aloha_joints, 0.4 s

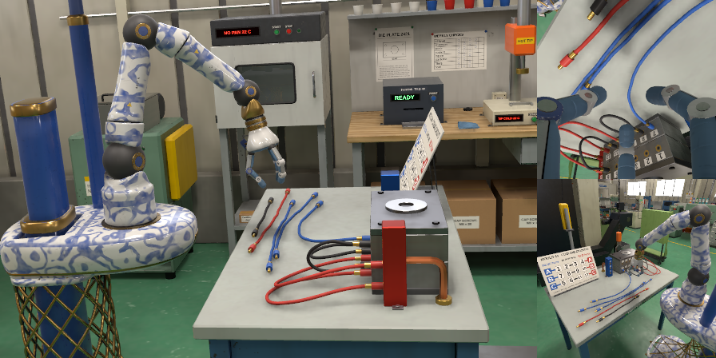R joints -59 11 -41 123 -8 38 16, 451 93 1016, 24 -14 -96, 96 16 22, 48, tips 0 -32 147, 27 16 146, -28 16 146. Torso joints 557. Base. Camera 523 -1819 1525, -4 97 -26, 100 3 -6
[-1.027, 0.199, -0.717, 2.139, -0.139, 0.671, 0.286, 0.34, 0.000, -0.032, 0.147, 0.027, 0.016, 0.146, -0.028, 0.016, 0.146, 0.557, 0.000, 0.000, 0.000]

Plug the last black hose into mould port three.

[-0.971, 0.227, -0.587, 2.097, -0.114, 0.784, -0.112, 0.34, 0.000, -0.032, 0.147, 0.028, 0.016, 0.146, -0.028, 0.016, 0.146, 0.557, 0.000, 0.000, 0.000]
